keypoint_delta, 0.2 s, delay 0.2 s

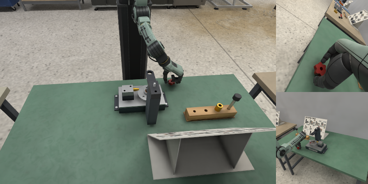R 219 651 696, 0 100 0, 100 0 -3, 30, tips 19 23 149, 20 90 150, 8 52 90, -13 48 80. Base. Camera 677, 1 73 68, 100 -2 0

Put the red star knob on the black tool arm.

R500500500525500499475500501t500511500i501488500m500501500r500500500 B500500500
